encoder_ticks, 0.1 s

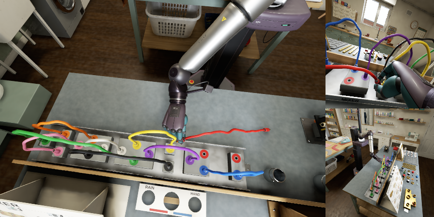R joints 27 70 -21 71 -61 -50 75, 686 -313 955, 44 27 -86, 89 -26 37, 2, tips 17 35 124, 16 59 125, 7 45 62, -10 43 56, -22 42 51. Torso joints 804. Base. Camera 822 -372 1506, -41 -5 -91, -13 99 1
2355,2848,1809,2850,1355,1478,2901,2,17,35,124,16,59,125,7,45,62,-10,43,56,-22,42,51,804,0,0,2048

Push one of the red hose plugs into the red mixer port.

2354,2842,1842,2860,1346,1511,3044,1,23,70,106,23,24,105,7,45,62,-10,44,55,-21,41,51,804,0,0,2048
